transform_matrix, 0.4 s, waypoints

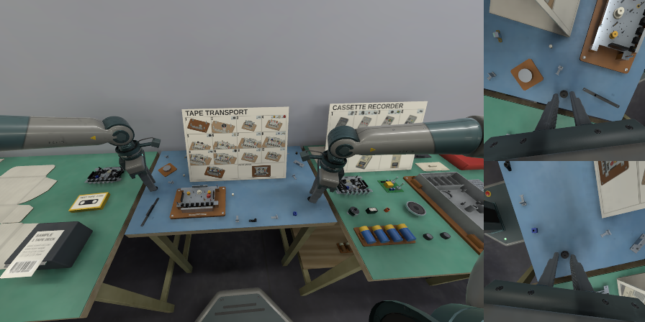R 466 -305 29, -1 0 -100, 92 -38 0, 29. L 562 330 31, 0 0 -100, -92 -40 0, 29. Base. Camera 137 -6 559, 71 -5 -70, -7 -100 0
right matrix: 0.383 0.924 -0.005 0.466 0.924 -0.383 0.001 -0.305 -0.001 -0.005 -1.000 0.029; gripper: 0.029
left matrix: 0.397 -0.918 -0.002 0.562 -0.918 -0.397 0.000 0.330 -0.001 0.002 -1.000 0.031; gripper: 0.029
base: 0.000 0.000 0.000

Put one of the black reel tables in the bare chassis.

right matrix: 0.381 0.925 -0.001 0.466 0.925 -0.381 -0.001 -0.305 -0.001 0.000 -1.000 0.030
left matrix: 0.389 -0.921 -0.001 0.564 -0.921 -0.389 0.000 0.330 -0.001 0.001 -1.000 0.019; gripper: 0.026
